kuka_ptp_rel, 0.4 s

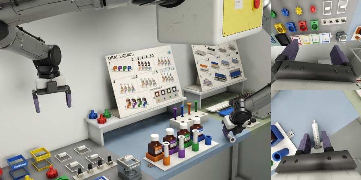R joints -44 19 5 93 -21 -28 70, 128 -456 887, 45 -36 -82, -63 -77 0, 33. L joints 80 46 -110 105 74 -66 36, 472 231 1159, 0 0 -100, -47 -88 0, 94. Torso joints 676. Base. Camera -389 795 1486, 63 -73 -28, -77 -64 -5

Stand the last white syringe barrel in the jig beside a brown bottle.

R: PTP_REL {A1 1.40, A2 -0.86, A3 0.14, A4 -2.70, A5 -0.98, A6 1.57, A7 0.00}
